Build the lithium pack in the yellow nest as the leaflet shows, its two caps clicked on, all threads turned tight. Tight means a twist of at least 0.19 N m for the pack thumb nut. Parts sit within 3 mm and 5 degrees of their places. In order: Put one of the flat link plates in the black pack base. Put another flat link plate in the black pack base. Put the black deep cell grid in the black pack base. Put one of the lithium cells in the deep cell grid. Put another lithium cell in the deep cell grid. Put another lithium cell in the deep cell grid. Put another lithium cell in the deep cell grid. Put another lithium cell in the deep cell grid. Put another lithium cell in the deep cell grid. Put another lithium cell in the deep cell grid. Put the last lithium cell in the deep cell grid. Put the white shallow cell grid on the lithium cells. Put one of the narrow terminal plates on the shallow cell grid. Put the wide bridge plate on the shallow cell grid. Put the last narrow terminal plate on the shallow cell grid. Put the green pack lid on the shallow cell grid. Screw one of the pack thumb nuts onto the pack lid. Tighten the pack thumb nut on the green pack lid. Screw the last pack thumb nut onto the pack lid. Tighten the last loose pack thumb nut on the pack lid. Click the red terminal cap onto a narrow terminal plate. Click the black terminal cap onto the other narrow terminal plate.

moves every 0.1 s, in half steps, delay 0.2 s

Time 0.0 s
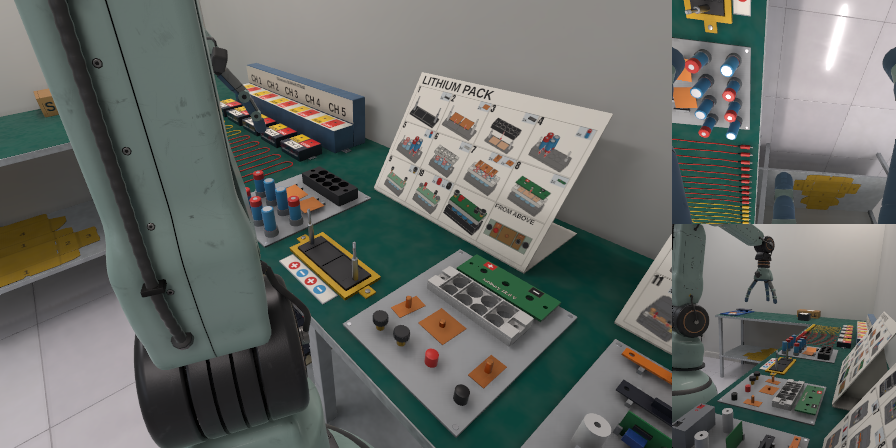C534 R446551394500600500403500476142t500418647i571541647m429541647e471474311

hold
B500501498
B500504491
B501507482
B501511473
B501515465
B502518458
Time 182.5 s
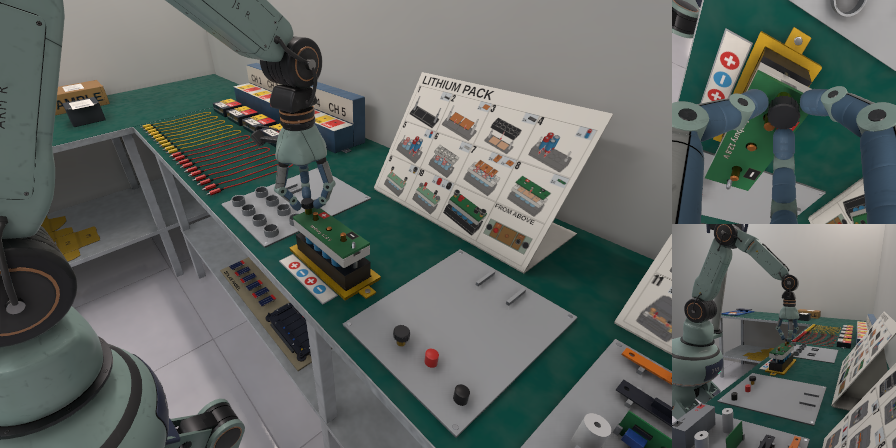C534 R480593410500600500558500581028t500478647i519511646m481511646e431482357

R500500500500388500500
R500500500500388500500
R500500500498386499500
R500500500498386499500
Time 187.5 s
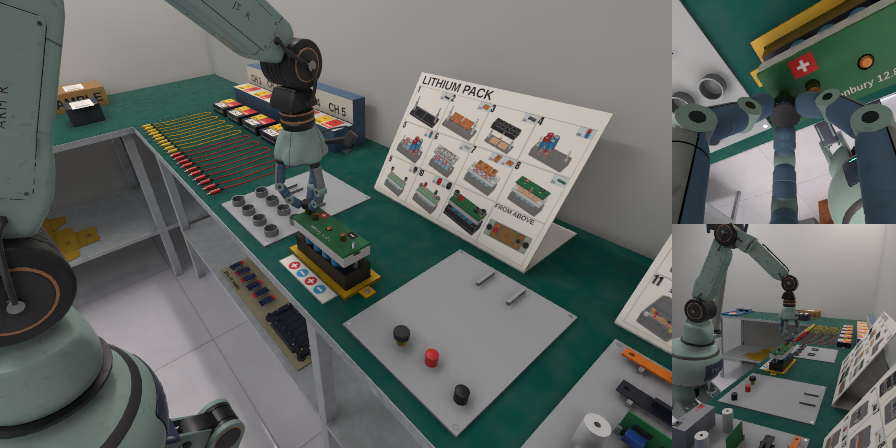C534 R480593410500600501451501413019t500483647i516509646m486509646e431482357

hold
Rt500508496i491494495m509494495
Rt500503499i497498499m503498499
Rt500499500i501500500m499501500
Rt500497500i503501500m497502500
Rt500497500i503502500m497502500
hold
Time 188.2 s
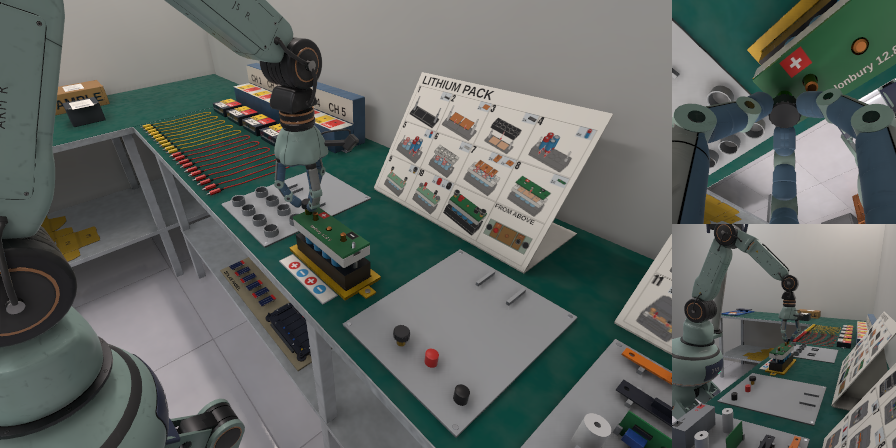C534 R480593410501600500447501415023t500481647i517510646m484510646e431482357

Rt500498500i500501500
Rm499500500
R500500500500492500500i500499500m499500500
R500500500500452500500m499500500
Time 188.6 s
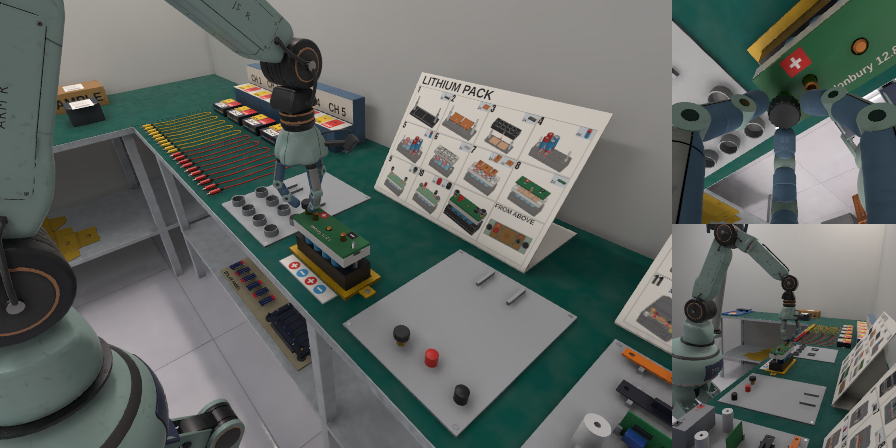C534 R480593410500600500447501415028t500478647i519512646m482511646e431482357

R500500500500410500500i501500500
R500500500500392500500
R500500500500386500500
R500500500500388500500
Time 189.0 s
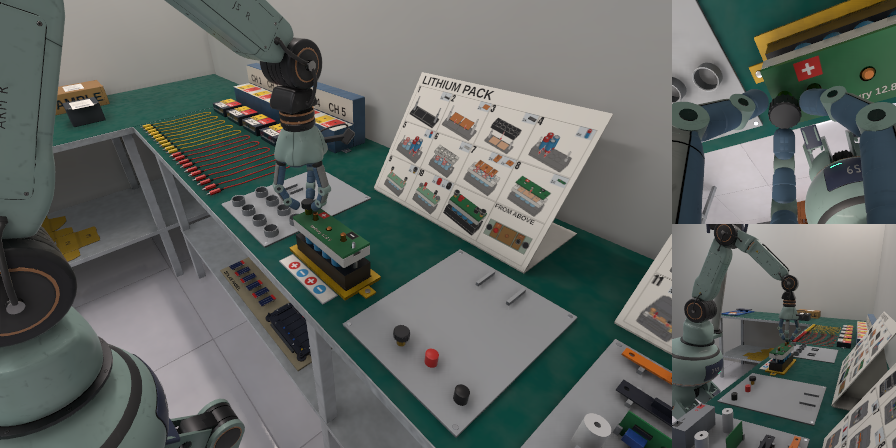C534 R480593410500600500501500400028t500478647i520511646m481511646e431482357

R500500500500384500500
R500500500500386500500
R500500500500386500500
R500500500500386500500
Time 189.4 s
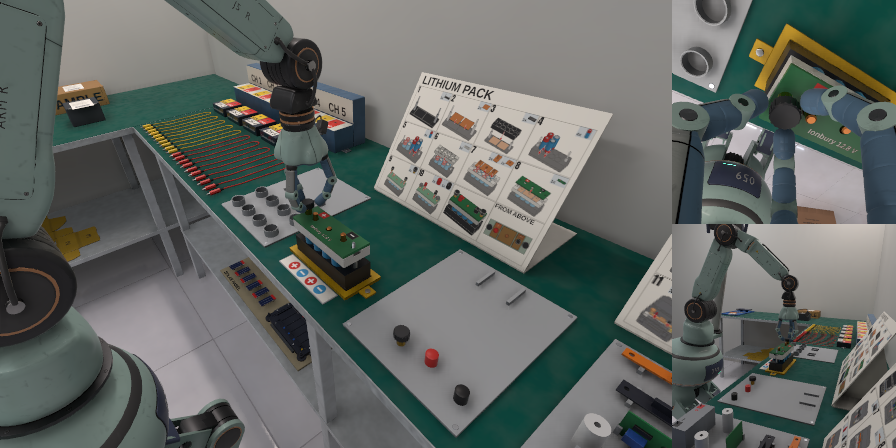C534 R480593410500600501576500435029t500478647i520511646m481511647e431482357

R500500500500384500500
R500500500498384499500
R500500500498388499500
R500500500499386502500
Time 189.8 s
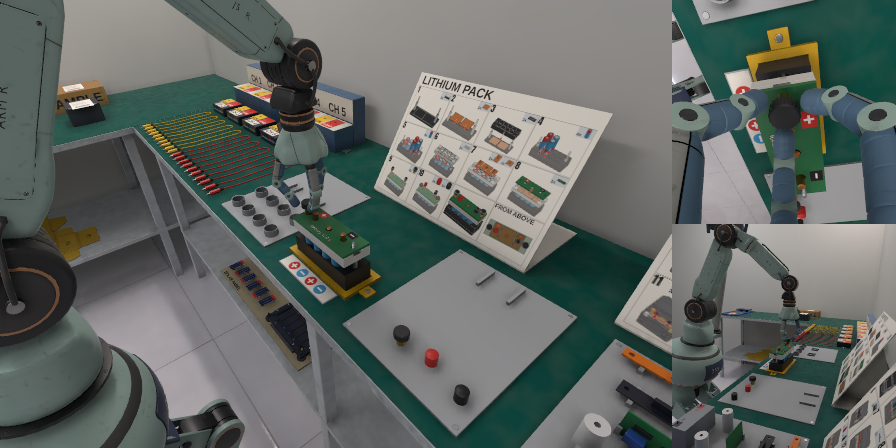C534 R480593410501600500599499514029t500478647i520511646m481511647e431482357

R501500498499384502500
R503500499500384500500
R502498501500386500500
R499500502500388500500
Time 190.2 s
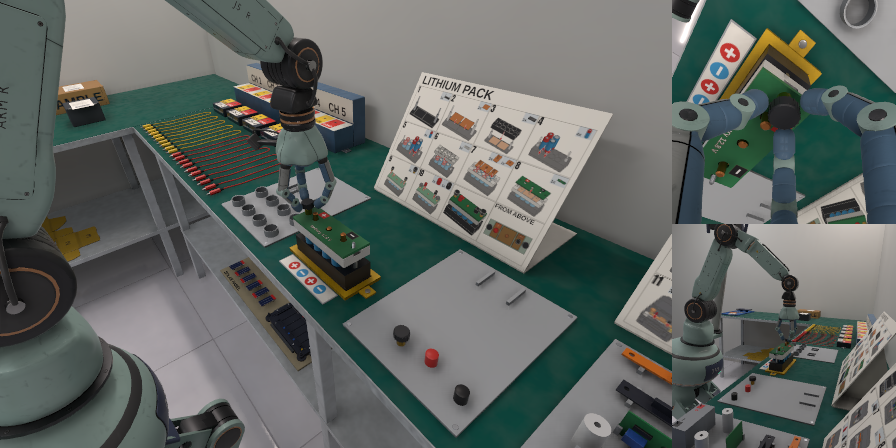C534 R480593409500600500554500584029t500478647i520511646m481511647e431482357

R500500500500386500500
R500500500500388500500
R500500500500388500500
R500500500500384500500
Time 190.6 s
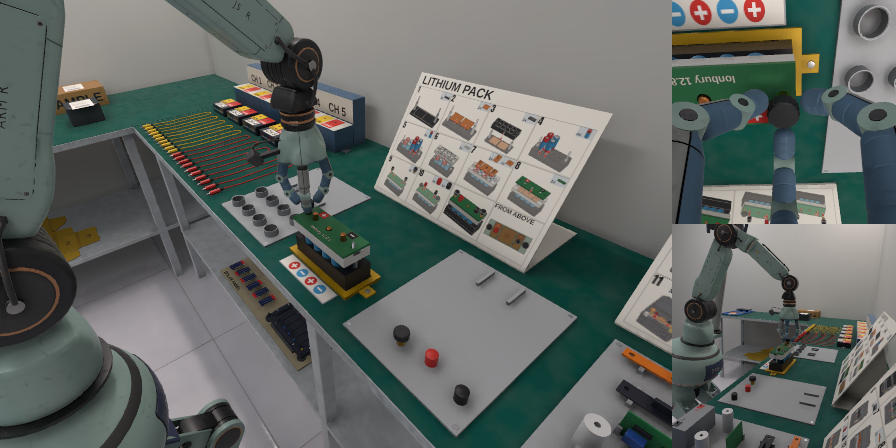C534 R480593410500600501473500596029t500478647i520511646m481511647e431482357

R500500500498386499500
R500500500498386499500
R500500500500396500500t500505500i496498500m504497500
R500500500500434500500
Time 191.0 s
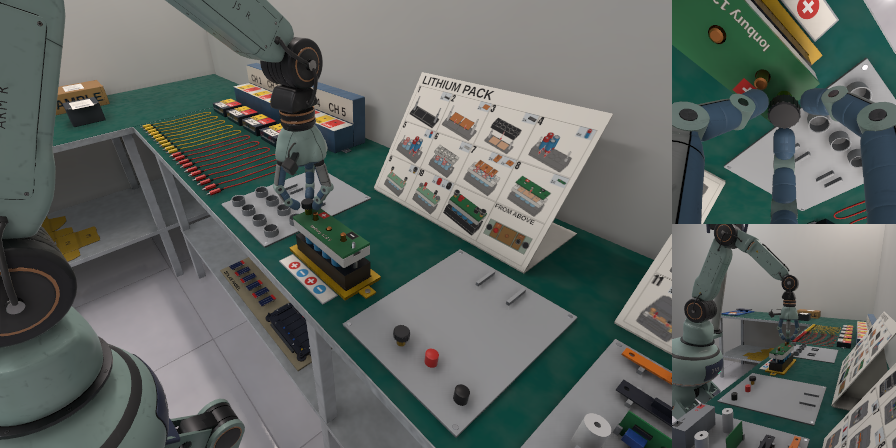C534 R480593410501600500409501542029t500478647i520511646m481511647e431482357

R500500500500476500500t500505500i496498500m504498500
Rt500501500i496498500m505498500
Rt500507497i493496497m507496497
Rt500518490i480488487m521488486
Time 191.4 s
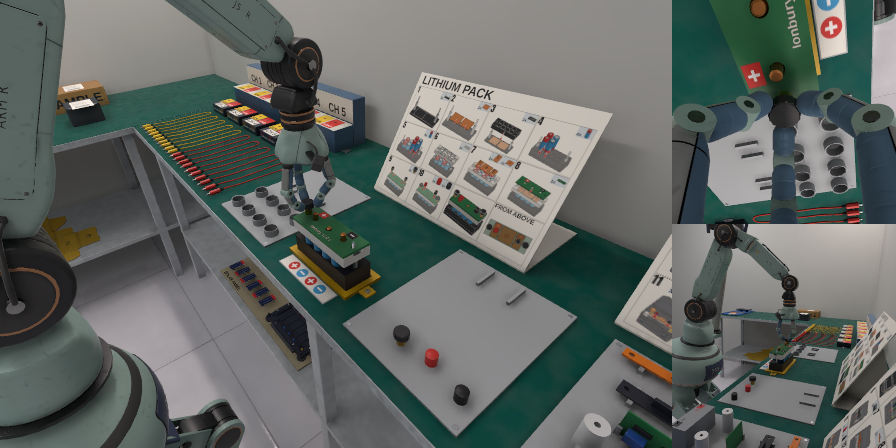C534 R480593410501600500401500513021t500482647i517510647m484509647e431482357

Rt500528483i469482475m532482474
Rt500530481i466480472m534481471
R498498499500508500500i467481473
R498498499500546500500t500528482
